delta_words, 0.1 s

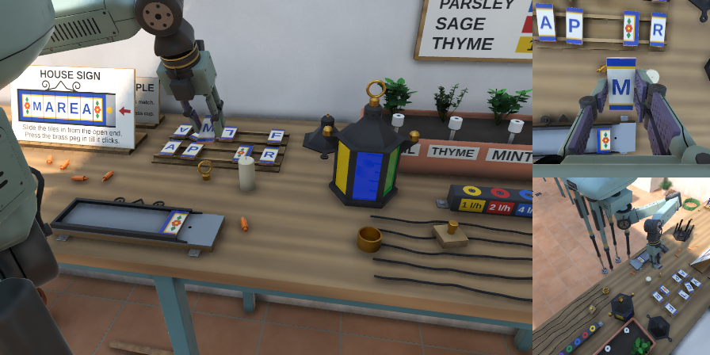R -125 325 689, 14 94 32, 98 -8 -18, 34. Base. Camera 482, -2 55 83, 100 3 0

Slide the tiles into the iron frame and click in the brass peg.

R down 23 near 61 tipnear 2 close 10 B500500500
